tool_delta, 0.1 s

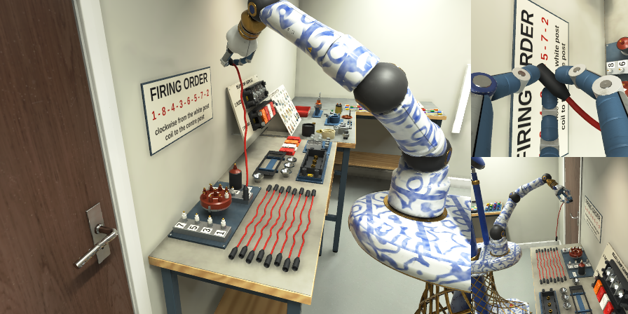R -16 73 988, -33 53 78, 22 85 -48, 18, tips 0 -20 146, 14 8 147, -14 8 147. Base. Camera 623, -1 37 93, 100 3 0

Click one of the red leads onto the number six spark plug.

R500500500500500500485t500500500i489498495m512499495
